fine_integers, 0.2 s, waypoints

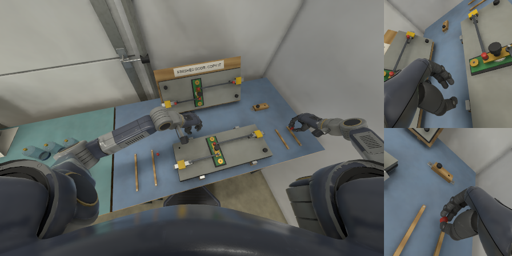R 458 -557 71, 8 2 -100, 96 26 8, 6, tips 15 34 124, 24 56 125, 6 55 125, -10 42 58, -21 41 53. L 418 -10 112, 5 -7 -100, -56 83 -9, 24, tips 15 -27 124, 24 -66 125, 7 -66 126, -10 -40 66, -21 -39 59. Base. Head 0 60. Camera 100 -2 692, 50 0 -87, 0 -100 0
45850,-55726,7111,18758,24497,997,628,1457,3395,12425,2352,5588,12518,618,5457,12523,-1023,4176,5799,-2146,4086,5259,41824,-965,11247,-9082,29735,-1270,2435,1498,-2694,12415,2409,-6625,12524,651,-6633,12550,-1005,-3991,6576,-2149,-3862,5926,0,0,0,8,10488

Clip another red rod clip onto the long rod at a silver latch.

45440,-53208,10109,18801,24553,941,0,1470,3984,12277,2272,5232,12393,609,5245,12420,-1052,4213,5790,-2065,4085,5320,44822,4754,11200,-9597,29566,-1244,2439,1512,-2688,12412,2410,-6691,12522,649,-6639,12547,-1041,-4017,6539,-2120,-3855,5901,1,-39,-1,21,10468
